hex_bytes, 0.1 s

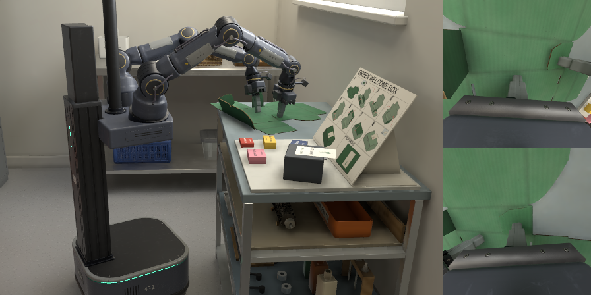R 260 534 1930, -10 97 22, 44 24 -87, 0. L 171 537 2013, 16 94 -31, 42 -34 -84, 0. Base. Camera 554, 1 34 94, 100 -2 0

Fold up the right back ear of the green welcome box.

803815775800800800FD3800800800800800800FFF800800800
